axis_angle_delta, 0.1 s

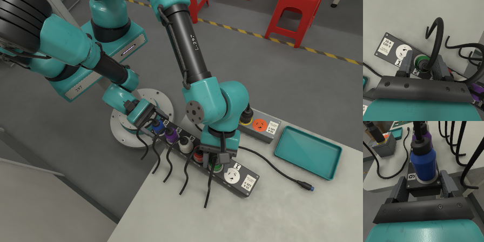R 582 -36 47, 95 19 -25, 19 -98 0, 70. L 820 -2 107, 33 -54 -78, -85 -53 0, 45. Camera 904 -98 671, -40 19 -90, 68 72 -15

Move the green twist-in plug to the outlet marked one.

right position: 0.0 0.0 0.0; rotation: -0.38 0.25 0.89 0.1; gripper: 5.6
left position: 0.0 -0.4 -0.5; rotation: -0.62 -0.59 0.52 0.1; gripper: 2.7
